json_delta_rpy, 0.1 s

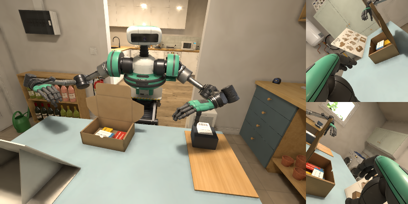R 460 -398 1003, 26 58 -77, 33 70 64, 57, tips 15 11 125, 21 83 125, 4 82 126, -13 84 122, -28 85 109. L 507 268 992, 9 -40 -91, -20 89 -41, 96, tips 15 12 123, 21 -106 124, 4 -106 125, -13 -107 121, -28 -104 102. Base. Camera 1077 160 1341, -90 -7 -43, -10 99 4

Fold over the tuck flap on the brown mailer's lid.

{"base": {"forward": -1.3, "left": -1.3, "turn_left": -0.1}}
